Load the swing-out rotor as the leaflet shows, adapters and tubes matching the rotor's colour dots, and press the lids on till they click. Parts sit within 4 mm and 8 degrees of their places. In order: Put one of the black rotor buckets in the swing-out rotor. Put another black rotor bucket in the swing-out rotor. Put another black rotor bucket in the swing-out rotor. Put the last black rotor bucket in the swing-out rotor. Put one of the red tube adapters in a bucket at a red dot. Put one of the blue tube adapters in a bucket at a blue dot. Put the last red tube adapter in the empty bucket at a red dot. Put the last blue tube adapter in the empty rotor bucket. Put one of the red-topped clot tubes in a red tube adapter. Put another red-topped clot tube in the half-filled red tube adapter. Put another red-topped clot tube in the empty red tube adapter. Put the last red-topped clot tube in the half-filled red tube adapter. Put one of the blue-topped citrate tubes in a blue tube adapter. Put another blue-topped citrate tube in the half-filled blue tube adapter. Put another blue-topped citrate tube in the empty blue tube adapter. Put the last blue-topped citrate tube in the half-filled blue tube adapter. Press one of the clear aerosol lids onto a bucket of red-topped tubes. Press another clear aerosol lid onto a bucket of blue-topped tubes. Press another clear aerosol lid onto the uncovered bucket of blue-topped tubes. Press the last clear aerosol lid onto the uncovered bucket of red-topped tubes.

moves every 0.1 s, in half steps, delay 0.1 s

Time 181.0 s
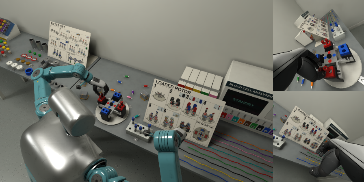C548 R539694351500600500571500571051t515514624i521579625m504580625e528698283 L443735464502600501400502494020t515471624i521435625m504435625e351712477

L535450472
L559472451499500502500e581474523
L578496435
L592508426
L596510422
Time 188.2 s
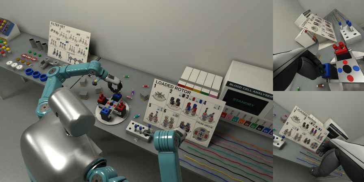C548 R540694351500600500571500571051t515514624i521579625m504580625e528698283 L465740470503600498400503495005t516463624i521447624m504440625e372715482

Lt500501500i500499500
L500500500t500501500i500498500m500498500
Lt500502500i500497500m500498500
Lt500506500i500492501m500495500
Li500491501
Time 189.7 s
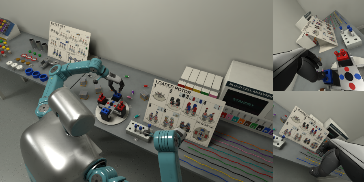C548 R539694351500600500571500571051t515514624i521579625m504580625e528698283 L469732466503600498400503494021t515471624i521435625m504435625e378711482

L580504408e603482486
L582504407500500500500e605478478
L583502405
L583502405500500500500
L583504405502500501500
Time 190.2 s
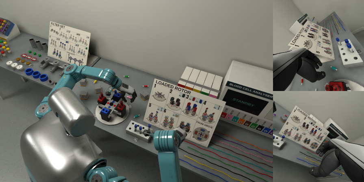C548 R540694351500600500571500571051t515514624i521579625m504580625e528698283 L492732440502600499400502494021t515471624i521435625m504435625e411706475

L583504405
L582504407e593482433
L578504411500500500500e583482429
L573502420
L555510437
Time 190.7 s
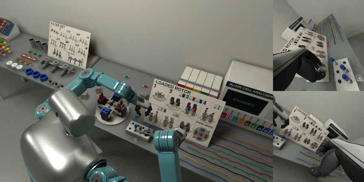C548 R540694351500600500571500571051t515514624i521579625m504580625e528698283 L511733418500600500400500494021t515471624i521435625m504435625e431702461

L533522462e529502467
L515524483e512500486
Le501498498
L500504500
hold
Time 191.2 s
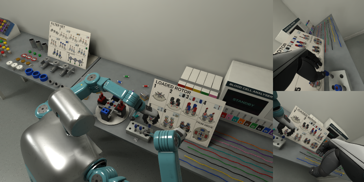C548 R540694351500600500571500571051t515514624i521579625m504580625e528698283 L519737408500600500400500494021t515471624i521435625m504435625e439702453

hold
L499518502
L499536502
L499544502
L499540502t500498500i500502500m500503500
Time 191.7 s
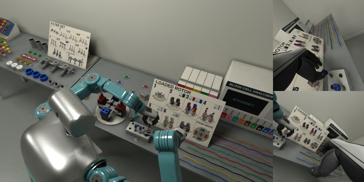C548 R540694351500600500571500571051t515514624i521579625m504580625e528698283 L519742408501600500400501495021t515471624i521435625m504435625e439705454

L499526502t500496500i500504500m500505500
L500514500i500504500m500505500
Lt500496500i500505500m500506500
Lt500497500i500505500m500506500
Lt500497500i500505500m500506500
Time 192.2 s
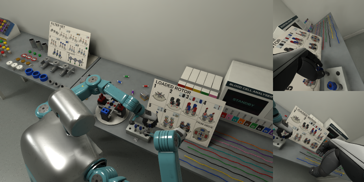C548 R540694351500600500571500571051t515514624i521579625m504580625e528698283 L519747408501600500400501494011t516467624i521441625m504441626e439707454

Lt500501500i500505500m500500499
Lt500498500i500501500m500502499
Lt500492497i499503498m501504498
Lt501487496i499505497m501505498
L500486500
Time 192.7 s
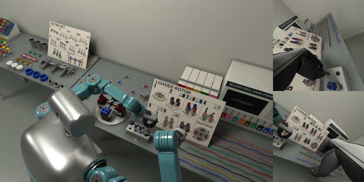C548 R540694351500600500571500571051t515514624i521579625m504580625e528698283 L519747408501600500400501494008t516466624i521444625m504443626e438707454

L500462500t500489497i500506498m500505498
L497432503
L493408508502498501500e494444492
L480406523500494500500
L459422547500488500500
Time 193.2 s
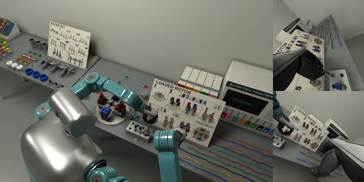C548 R540694351500600500571500571051t515514624i521579625m504580625e528698283 L518734409500600500400500494007t516465624i522444625m504443626e438700453

L441448573500482500500
L426470590500478500500m501506498
L418484596498476499500t500488496i499507497m501506497e415492566
L417488598498474499500t500486495i499508497m501507497
L419488599500474500500t500485495
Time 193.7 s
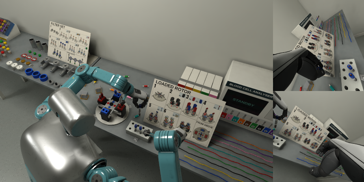C548 R540694351500600500571500571051t515514624i521579625m504580625e528698283 L501721431502600499403502476007t516465624i521444625m504443626e418694469

L419488599500474500500
L419488599499476502500
L419488599499476502500
L424490593500476500500e411504523
L430492582500478500500
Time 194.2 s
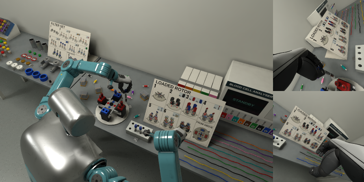C548 R540694351500600500571500571051t515514624i521579625m504580625e528698283 L479718457503600499411502454006t516465624i521444625m504443626e394697479

L449500561500484500500t500488496i499506498
L471520536502490501500t499490497i499505499m500506498
L488524516
L496514505m500506497
Li500506498
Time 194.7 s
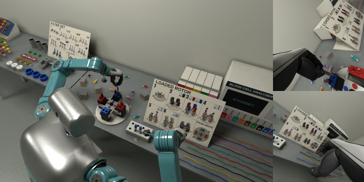C548 R540694351500600500571500571051t515514624i521579625m504580625e528698283 L470720468503600500416502445007t516465624i521444625m504443626e384699481

hold
hold
L500502500501500498500
L501502498505500497500
L503506497507500495500
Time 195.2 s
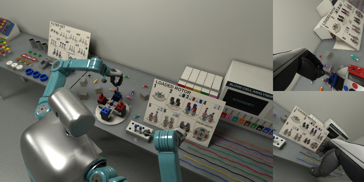C548 R540694351500600500571500571051t515514624i521579625m504580625e528698283 L470721468503600500416503445007t516466624i522444625m504443626e384699481

L501510498
L502512501
L502512501
L500512500
L500512500
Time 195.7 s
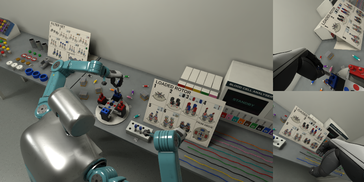C548 R540694351500600500571500571051t515514624i521579625m504580625e528698283 L470723468505600503416506445007t516466624i522445625m504443626e384701481

L500508500
L500504500
hold
hold
L500522500
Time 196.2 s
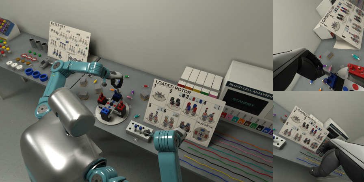C548 R540694351500600500571500571051t515514624i521579625m504580625e528698283 L470725468505600503417506445007t516466624i522445625m504443626e384702481

L500546500
L500560500
L500560500
L500548500e493516502
L500532500t500492497i499504498m500504498
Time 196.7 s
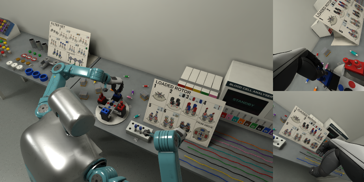C548 R540694351500600500571500571051t515514624i521579625m504580625e528698283 L470738468505600503417506445007t516466624i522445625m504443626e382708482

L500516500t500497499i500501499m500501499
L500506500t500501500i500499500m500499500
L500502500t500501500i500499500m500499500
Lt500502500i500498500m500498500
Lt500502500i500497500m500498500
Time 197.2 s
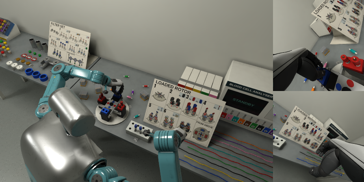C548 R540694351500600500571500571051t515514624i521579625m504580625e528698283 L470741468505600503417506445011t516468624i522443625m503441626e381709482

Lt500506500i500492500m500493500
Lt500504500
Lt500502500
hold
L500490500m501500499
